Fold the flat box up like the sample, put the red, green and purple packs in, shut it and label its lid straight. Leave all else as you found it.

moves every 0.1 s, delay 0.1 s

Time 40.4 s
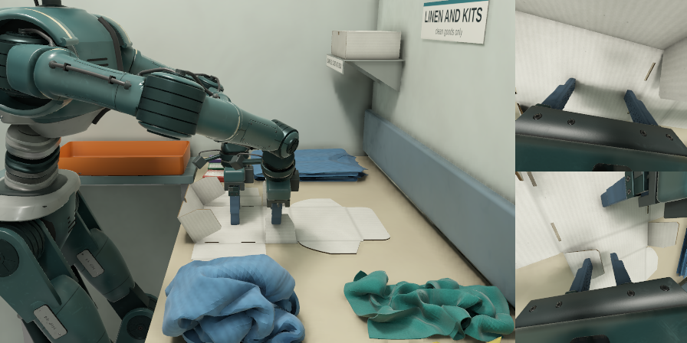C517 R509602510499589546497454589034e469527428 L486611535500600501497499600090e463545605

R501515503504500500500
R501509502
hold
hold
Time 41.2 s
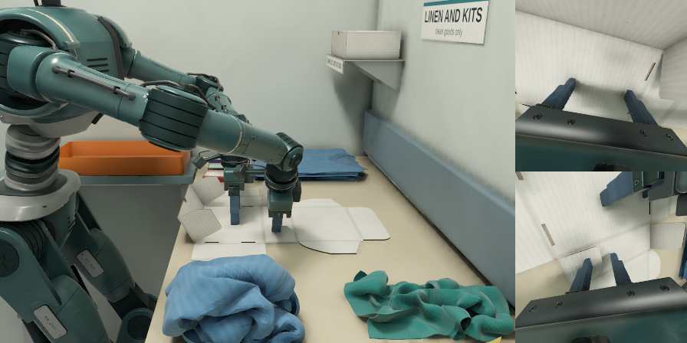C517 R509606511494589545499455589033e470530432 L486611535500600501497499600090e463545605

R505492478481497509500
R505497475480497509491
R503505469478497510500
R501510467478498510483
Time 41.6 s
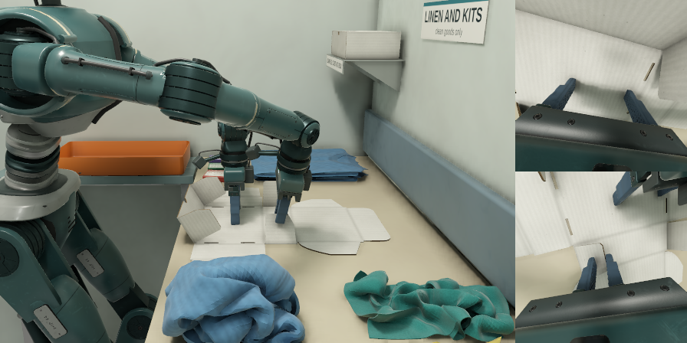C517 R511601505481596520499479598016e475523441 L486611535501600501497499600089e463545604

R500513476485498506500
R500516488
hold
R499517502501499499500
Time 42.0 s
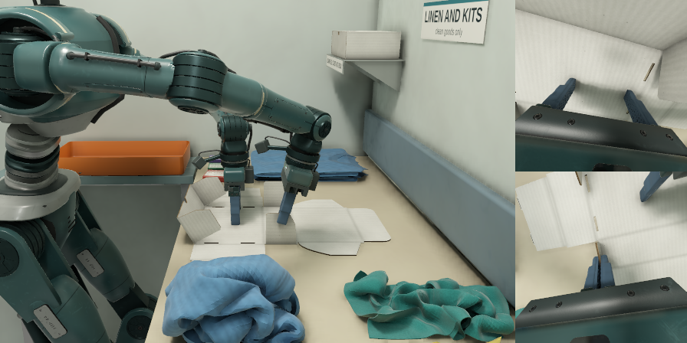C517 R511599495473596498498501600002e477520447 L486611534501600501497499600089e463545604

R497515502502499493500
R494513502502499484500
R490510502502499476500
R484508501502499471500
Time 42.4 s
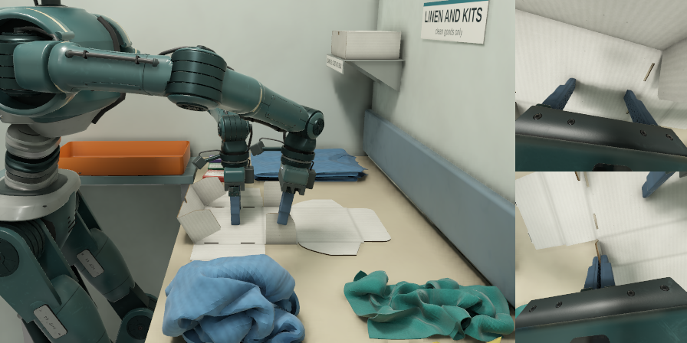C517 R512599495484599498498502600002e476518443 L486611534501600501497499600089e463545604

R480509501503498471500
R478512501503498474500
R475517502502498481500
R472523502502498489500
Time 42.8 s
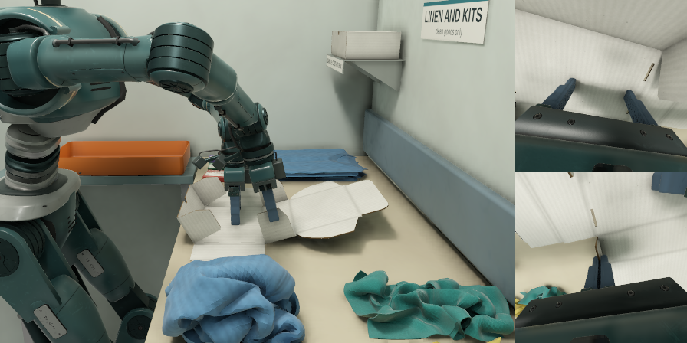C517 R507597495529596499499501600002e472509432 L486611534501600501497500600089e463545604

R468529502e500515498
R467532502502497508500e501515500
R473531502501497511500e501513501
R479529502501497510500e501513502
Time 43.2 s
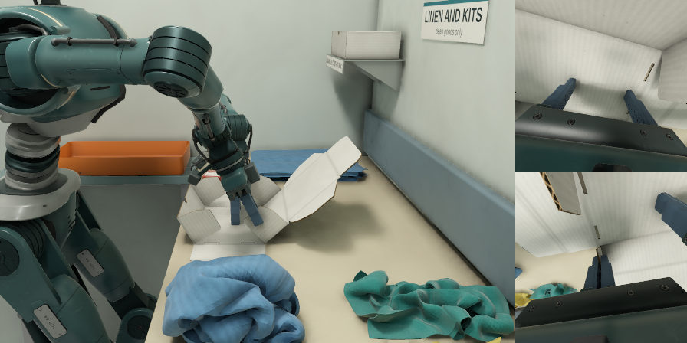C517 R499600495542591499500501600003e472512431 L486611534501600501497500600089e463545604

R484525502501497508500
R490520502501497507500
R493515502
hold
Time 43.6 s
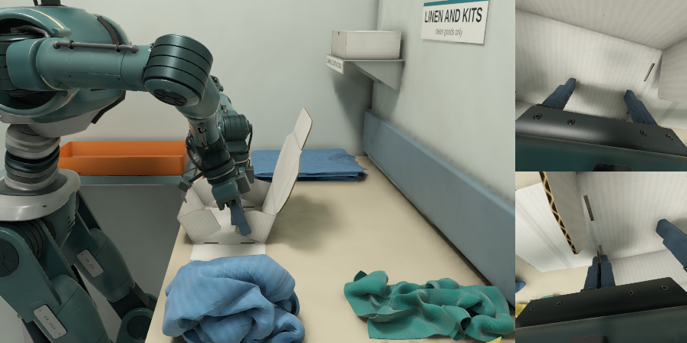C517 R493605495536593500499500600003e472514431 L486611534501600501497499600089e463545604

hold
hold
R496515501
R494518500
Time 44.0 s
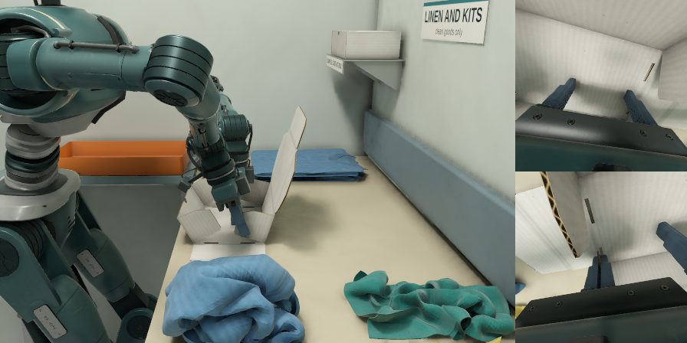C517 R493605495535593500499500600002e472514431 L486611534501600501497499600089e463545604

R493522500
R492524500
R495521501
hold
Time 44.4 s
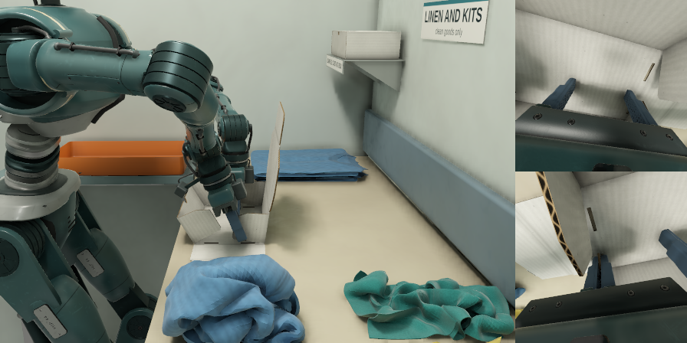C517 R491609495536593501498500600002e472517431 L486611534501600501497500600089e463545604

R500511501500499504500
hold
hold
L499488501
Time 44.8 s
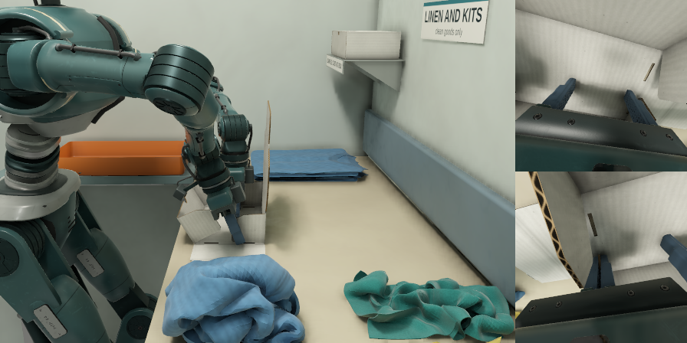C517 R490610495535594500498500600002e472518432 L486611534501600501497500600089e463545604

L498465502500502501497
L496448504500514499500e507472510
L490449507501527499500e506468512
L488459510502534499500
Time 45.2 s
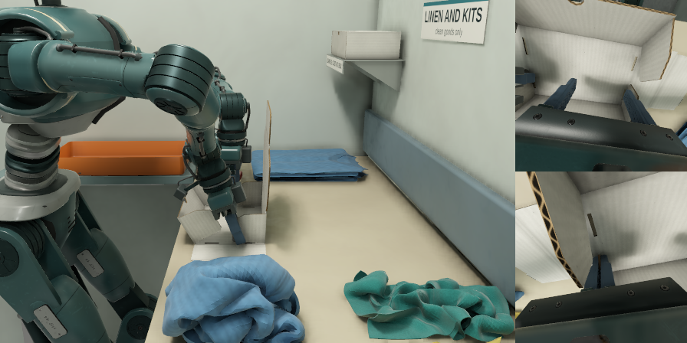C517 R490610495535594501498500600002e472517432 L484596536502600501510499599086e464539607

L489471512502535499500
L491485513502535499500
L493495514502534499500
L493500514502534498500
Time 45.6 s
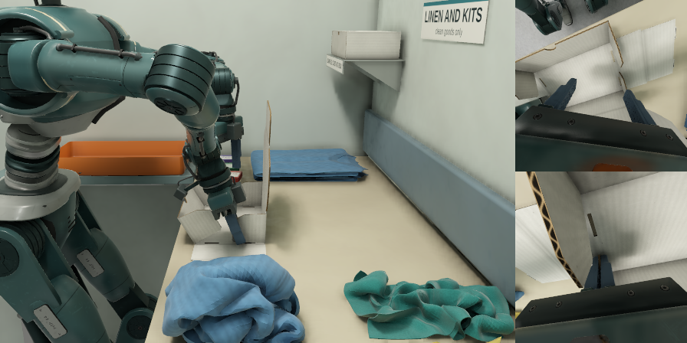C517 R490610495535594501498500600002e472517432 L480585541504600502558496582086e464530613

L493501514502534498500
L493502514503534499500
L493502514503535499500e493491514
L493502514502535498500
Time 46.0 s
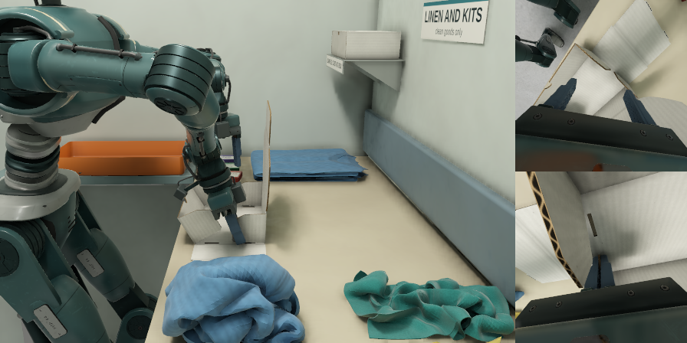C517 R490610495535594501498500600002e472517432 L476585547508600502590492543086e461528619

L494504513501532498500
L495513510501524499500
L497521506501514500500
L500523503501505502500
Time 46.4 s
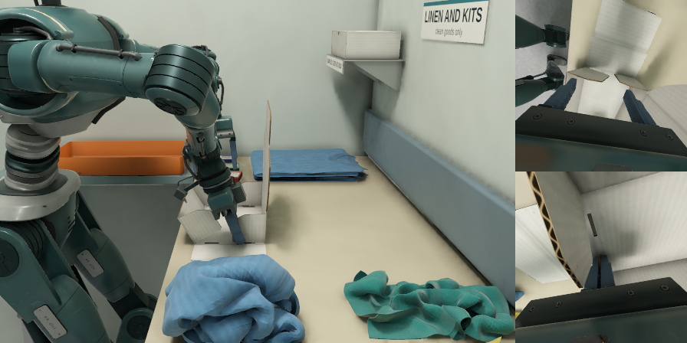C517 R490610495535594501498500600002e472517432 L473588551511599500599490504086e457526625

L502519501
L507511500500500502500
L512506500
L517505500
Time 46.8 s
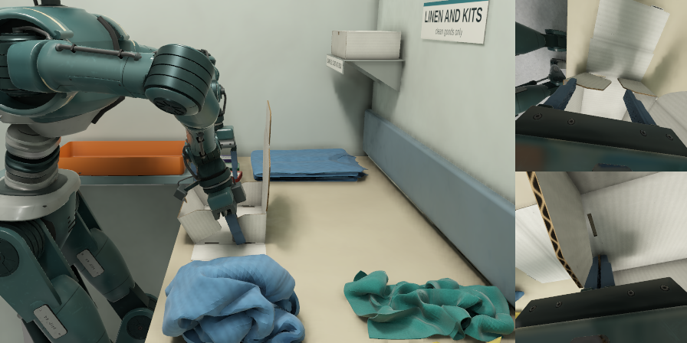C517 R490610495535594501498500600002e472517432 L474593552507600500600493501086e457529625

L517506500
L516507500
L515508500
L510510500500499502500
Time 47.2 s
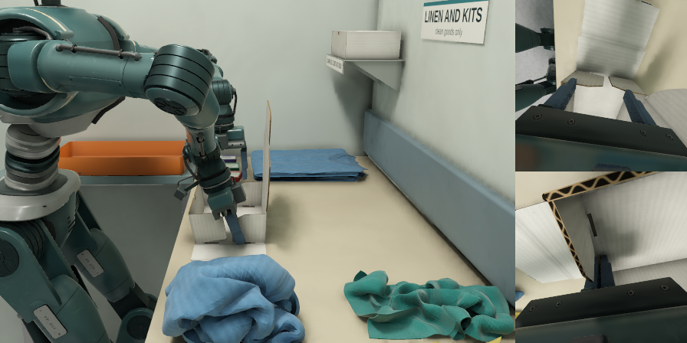C517 R490610495535594501498500600002e472518432 L480593552507600500600493501086e458528624

L505511500500500505500
L501511500500500505500
L500511500500499504500
hold
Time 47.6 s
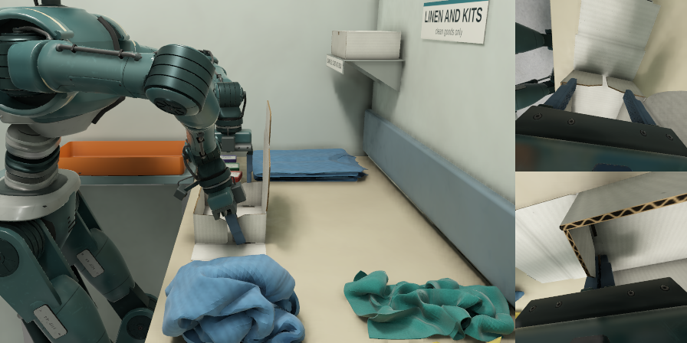C517 R490610495535594501498500600002e472517432 L482595552500600500600501501086e459529622

hold
hold
R500507500
R500504500500499503520
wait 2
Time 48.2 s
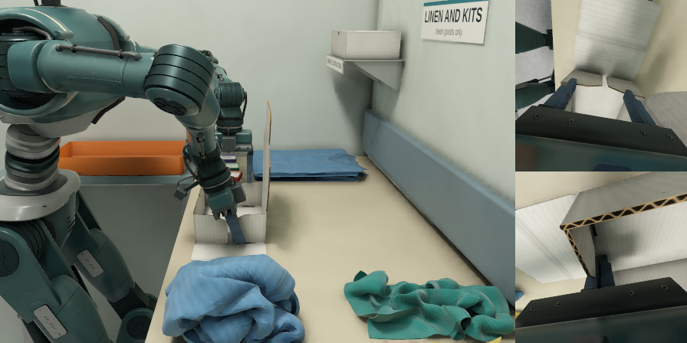C517 R490610495534594501498500600002e472517432 L482595552499600499600501501086e459529622

hold
hold
R499504502501500501500
R499501502
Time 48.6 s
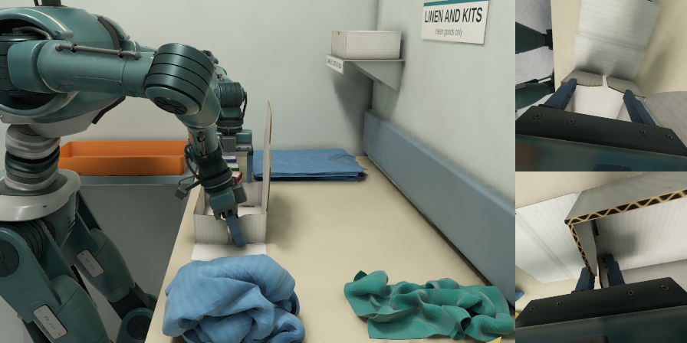C517 R491610494533594500497501600022e472517431 L482595552499600500600501501086e459529622

R497490502501500503500
R496477501501500505500
R496468500501500506500
R495467500501499507500
